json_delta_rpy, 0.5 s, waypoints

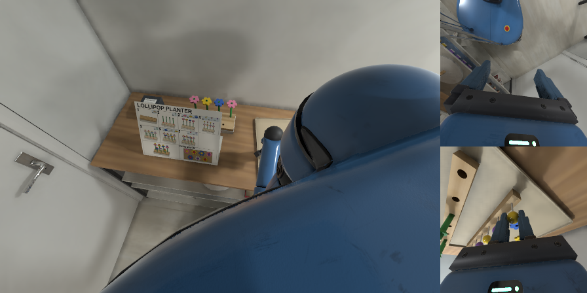R 290 -510 77, 7 -34 -94, 98 20 0, 23. L 137 215 113, 0 0 -100, 0 100 0, 94. Base. Camera 84 -38 864, 41 -29 -87, -58 -82 0

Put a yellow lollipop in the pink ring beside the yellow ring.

{"right": {"position": {"x": 1.5, "y": 0.2, "z": 31.3}, "grip": 0.00}, "left": {"position": {"x": 0.1, "y": -0.1, "z": 0.0}}, "base": {"forward": 0.0, "left": -0.1, "turn_left": 0.0}}
